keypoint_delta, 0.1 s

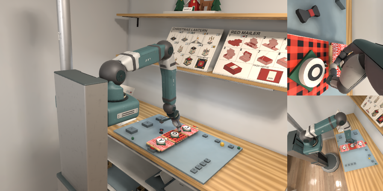R 281 646 1283, 49 86 -15, 13 9 99, 3, tips 18 33 106, 18 59 108, 6 44 67. Base. Camera 1582, 2 30 95, 100 -5 0

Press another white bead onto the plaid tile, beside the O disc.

R501502499501500506500500497t500502499i500497499m500500500 B500500500
